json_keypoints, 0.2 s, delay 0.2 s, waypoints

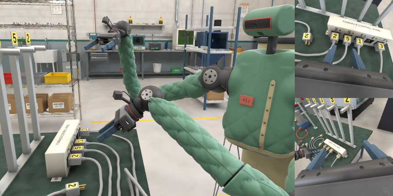R 567 -610 384, 89 12 -43, 14 -99 2, 110. L 760 -281 111, 62 -51 -60, -63 -78 2, 44. Camera 1159 346 433, -68 -69 -25, -72 70 1
{"right": {"points": [459.8, -624.1, 435.8, 558.0, -545.3, 383.2, 576.3, -674.0, 385.2]}, "left": {"points": [686.2, -219.9, 182.7, 740.1, -306.0, 111.2, 780.2, -256.0, 110.0]}}

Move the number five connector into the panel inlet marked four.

{"right": {"points": [459.4, -623.6, 436.3, 557.6, -544.8, 383.7, 576.0, -673.5, 385.9]}, "left": {"points": [689.9, -251.0, 171.1, 745.1, -334.2, 97.3, 784.3, -283.6, 97.3]}}
